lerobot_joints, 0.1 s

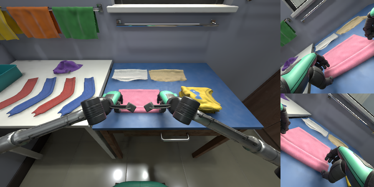R joints 44 46 -52 132 13 -81 65, 490 -100 798, 19 8 -98, 98 0 19, 33, tips 15 23 124, 21 71 125, 4 71 125, -12 71 121, -28 73 109. L joints 54 51 -62 132 16 -80 73, 489 101 798, 19 -7 -98, -98 0 -19, 33, tips 15 -23 124, 21 -70 125, 4 -71 125, -12 -71 121, -28 -73 109. Torso joints 164. Base. Head 0 33. Camera 188 0 1205, 69 0 -72, 0 -100 0
{"right_j1.pos": 43.8, "right_j2.pos": 46.0, "right_j3.pos": -51.5, "right_j4.pos": 132.0, "right_j5.pos": 12.5, "right_j6.pos": -81.5, "right_j7.pos": 65.4, "right_grip.pos": 34, "right_thumb_x.pos": 14.8, "right_thumb_y.pos": 22.7, "right_thumb_z.pos": 123.9, "right_index_x.pos": 20.9, "right_index_y.pos": 70.8, "right_index_z.pos": 125.3, "right_middle_x.pos": 4.1, "right_middle_y.pos": 70.8, "right_middle_z.pos": 124.8, "right_ring_x.pos": -12.4, "right_ring_y.pos": 71.1, "right_ring_z.pos": 121.4, "right_little_x.pos": -27.8, "right_little_y.pos": 73.2, "right_little_z.pos": 108.8, "left_j1.pos": 54.1, "left_j2.pos": 50.6, "left_j3.pos": -61.9, "left_j4.pos": 132.2, "left_j5.pos": 15.7, "left_j6.pos": -79.9, "left_j7.pos": 72.5, "left_grip.pos": 34, "left_thumb_x.pos": 15.1, "left_thumb_y.pos": -23.0, "left_thumb_z.pos": 124.1, "left_index_x.pos": 20.6, "left_index_y.pos": -70.3, "left_index_z.pos": 125.5, "left_middle_x.pos": 4.2, "left_middle_y.pos": -71.1, "left_middle_z.pos": 125.4, "left_ring_x.pos": -12.0, "left_ring_y.pos": -70.8, "left_ring_z.pos": 121.3, "left_little_x.pos": -27.6, "left_little_y.pos": -73.1, "left_little_z.pos": 108.8, "t1.pos": 164.2, "forward.pos": 0.0, "left.pos": 0.0, "turn_left.pos": 0.0, "pan.pos": -0.1, "tilt.pos": 33.1}

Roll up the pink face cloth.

{"right_j1.pos": 43.2, "right_j2.pos": 46.3, "right_j3.pos": -51.8, "right_j4.pos": 132.5, "right_j5.pos": 11.5, "right_j6.pos": -81.3, "right_j7.pos": 65.9, "right_grip.pos": 35, "right_thumb_x.pos": 14.8, "right_thumb_y.pos": 22.5, "right_thumb_z.pos": 124.0, "right_index_x.pos": 20.9, "right_index_y.pos": 71.0, "right_index_z.pos": 125.3, "right_middle_x.pos": 4.2, "right_middle_y.pos": 71.0, "right_middle_z.pos": 124.7, "right_ring_x.pos": -12.6, "right_ring_y.pos": 70.6, "right_ring_z.pos": 121.8, "right_little_x.pos": -28.0, "right_little_y.pos": 73.2, "right_little_z.pos": 109.0, "left_j1.pos": 53.4, "left_j2.pos": 51.0, "left_j3.pos": -62.2, "left_j4.pos": 132.9, "left_j5.pos": 14.4, "left_j6.pos": -79.8, "left_j7.pos": 73.1, "left_grip.pos": 34, "left_thumb_x.pos": 15.1, "left_thumb_y.pos": -22.7, "left_thumb_z.pos": 124.5, "left_index_x.pos": 20.5, "left_index_y.pos": -70.5, "left_index_z.pos": 125.5, "left_middle_x.pos": 4.2, "left_middle_y.pos": -71.3, "left_middle_z.pos": 125.4, "left_ring_x.pos": -12.0, "left_ring_y.pos": -71.0, "left_ring_z.pos": 121.2, "left_little_x.pos": -28.0, "left_little_y.pos": -73.2, "left_little_z.pos": 109.0, "t1.pos": 164.2, "forward.pos": -0.1, "left.pos": 0.2, "turn_left.pos": 0.0, "pan.pos": -0.1, "tilt.pos": 33.1}
